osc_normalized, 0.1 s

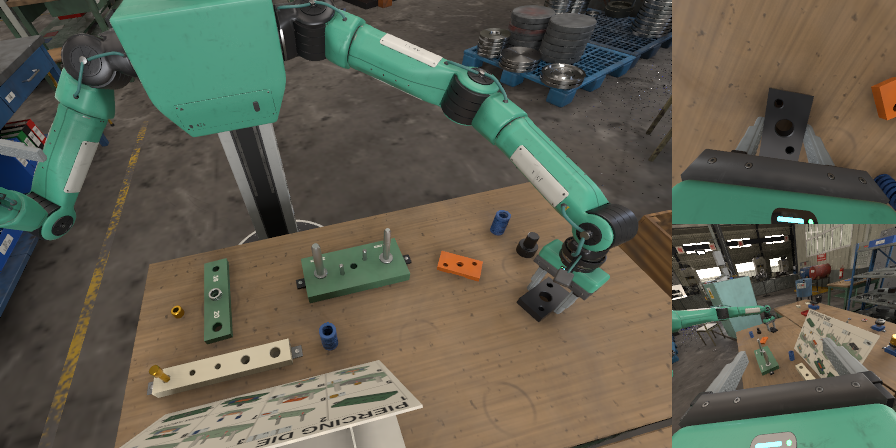R 498 -273 419, 37 91 -16, 93 -38 2, 110. L 684 603 16, 4 -13 -99, -94 -33 1, 56. Base. Camera 963 132 697, -67 9 -74, 21 97 -8

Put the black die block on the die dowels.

[0.003, 0.001, -0.001, 0.000, 0.000, 0.000, -1.00, 0.003, 0.003, -0.002, 0.000, 0.000, 0.000, 0.71, 0.000, 0.000, 0.000]
